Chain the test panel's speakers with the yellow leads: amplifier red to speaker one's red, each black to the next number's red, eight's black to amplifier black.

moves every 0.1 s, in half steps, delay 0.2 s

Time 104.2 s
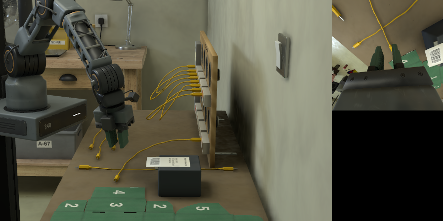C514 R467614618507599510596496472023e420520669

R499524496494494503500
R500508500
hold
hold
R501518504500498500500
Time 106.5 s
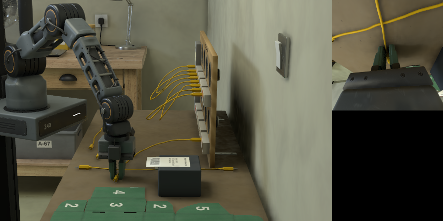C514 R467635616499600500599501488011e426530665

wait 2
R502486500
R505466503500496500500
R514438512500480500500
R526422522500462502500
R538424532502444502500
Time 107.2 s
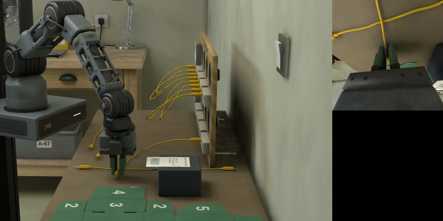C514 R469626618500600500600500499012e425526668

R545434539502432502500
R547438543502428502500
R550438545502426502500
R550438547502426500500
R552440546502428498500
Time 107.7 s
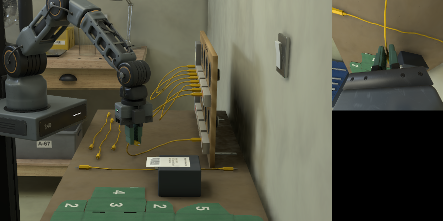C514 R482607630498600501579501561011e426518677

R552440546502428498500
R554442546502426500500
R558444545500426500500
R563448543500432498500
R572462531500452498500
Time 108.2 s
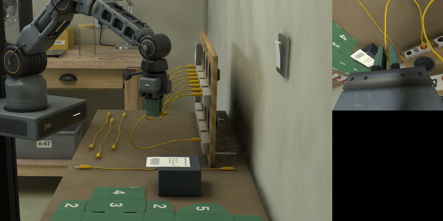C514 R495592641498600501528500596011e429516685

R576478518500472500500
R562494508500486500500
R539500502
R516500499
hold
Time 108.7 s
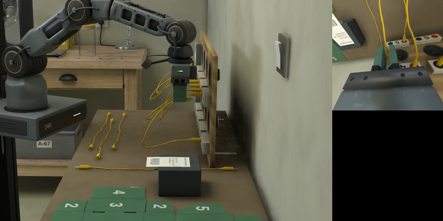C514 R512587646498600500502500600011e439525686

hold
hold
R512498498
R522498499
R522502500
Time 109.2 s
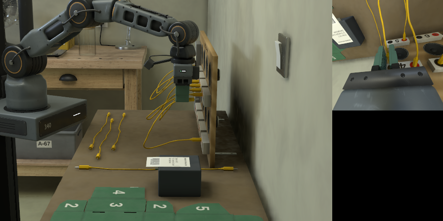C514 R513586646499600500502500600011e440527686

R518502501
R518500499500500498500
R522498499
R522498499
R522498499
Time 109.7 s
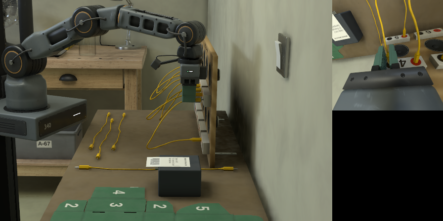C514 R518587646498600501502499600011e444535685

R526500498
R528500498
R514500498
R506500499
R504500499
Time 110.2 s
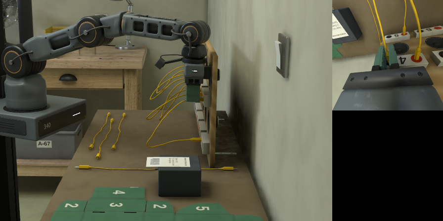C514 R520586646497600501502499600010e447540684

hold
hold
R504500499500500498513
R502500500
hold
hold
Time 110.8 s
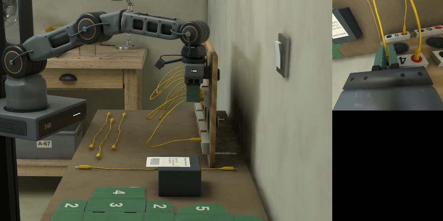C514 R520586646498600500502500600015e446538684

hold
hold
hold
R494484499
R486468498
R469460495501502504500
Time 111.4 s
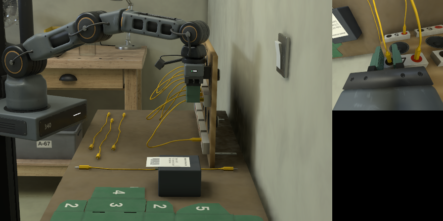C514 R520585646499600500502500600023e445536685

R450464490500502512500
R431492476500504524500
R417524465500506536500
R408548458501506544500
R402558457502506548500
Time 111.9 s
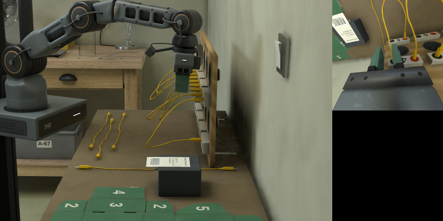C514 R507580642486599500505500600023e440530683

R401566463504506552500
R405576473504506552500
R410582482506504552500
R413584490508504549500
R414586493506502548500
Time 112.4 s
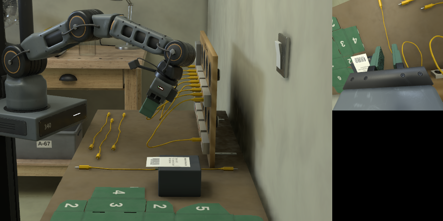C514 R479600632439579506511501599023e441539676

R415582497505502544500
R419572503505500534500
R428562503504500524500
R446542505502500514500
R464526506
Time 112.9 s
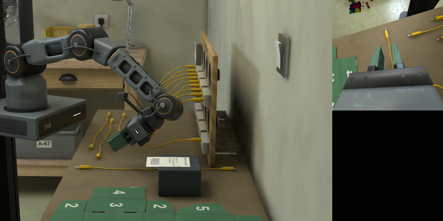C514 R458619632417554510512500599023e442550671

R484512503
hold
R500500500
hold
R498500500
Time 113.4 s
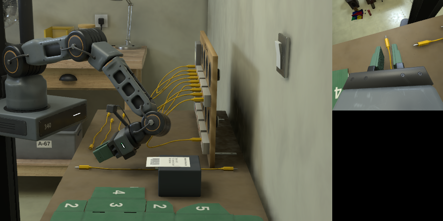C514 R451624632414550511512500599023e441549670

R484504503
R470510503
R462514502498500502500
R460518502
R468520503500500500500
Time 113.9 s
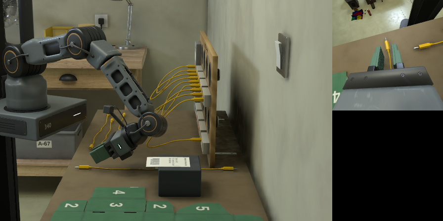C514 R446626633414550510512500599023e439547669

R480520501
R490518500
R496512499
R498506500
R500504500
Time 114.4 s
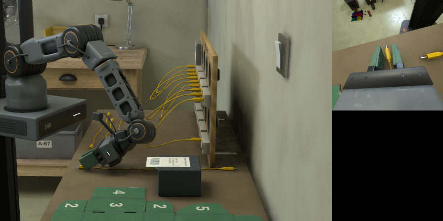C514 R441631633414550510512500599022e438547668

R500504500500500500477
hold
hold
hold
hold
hold
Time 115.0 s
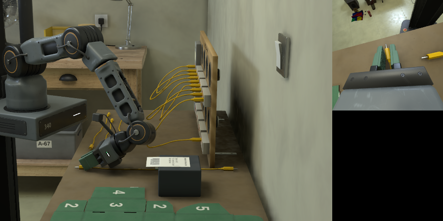C514 R441631633414550510512500599012e438547668

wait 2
R498486500
R496466501500502498500
R488438500495508495500
R476418502493514491500
R459408507488524486500
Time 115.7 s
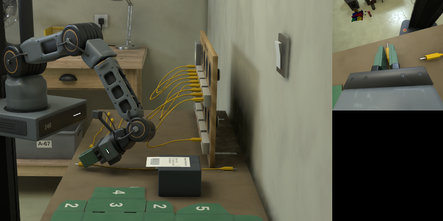C514 R439624633415552511514502599011e436540668

R443406513481534481500
R438410518476540477500
R438414520474544476500
R440418520472548476500
R444422517472550476500
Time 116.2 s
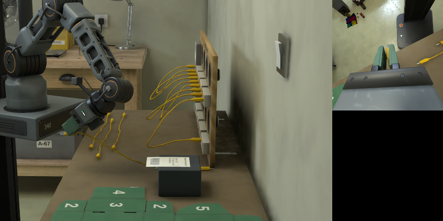C514 R425599637433570524546514588011e416512676

R452430516472554476500
R460442516474560476500
R470456515478564475500
R483472511484566476500
R501490506490568477500
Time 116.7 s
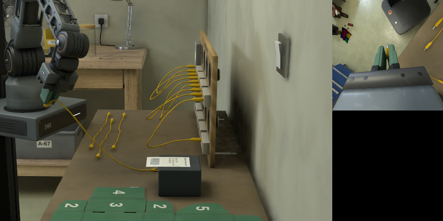C514 R412582642467589531587516546011e394496692

R515506504497570478500
R528522500505570479500
R540536496513568480500
R549546492519568481500
R553550490523566482500
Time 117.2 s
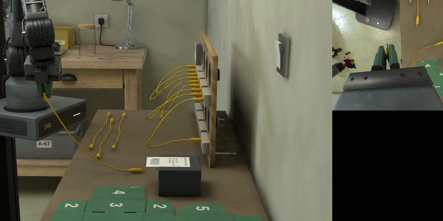C514 R417585642509592539598498482011e390495691

R555552489528564485500
R555552487530562487500
R555550487533562489500
R553548488535562490500
R557548487539560492500
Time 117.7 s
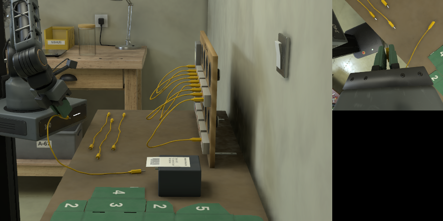C514 R431597639544578545573498432010e393503676

R561548486541558491500
R569546489541554493500
R578542496546550495500
R590538504548544494500
R601532510548538494500
